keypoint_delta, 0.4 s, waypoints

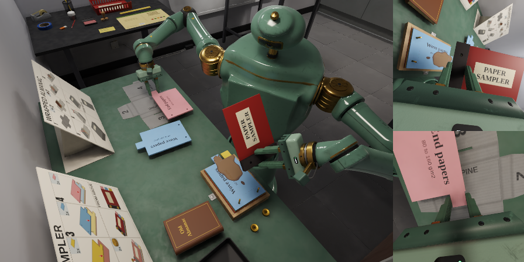R -216 728 939, 13 97 -22, -86 0 -52, 33. L 188 554 403, -72 58 37, -33 -76 55, 31. Base. Camera 773, 0 74 68, 100 0 0

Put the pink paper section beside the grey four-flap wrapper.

R497522507493500494510500504 L500499500510525482490477517 B500500500
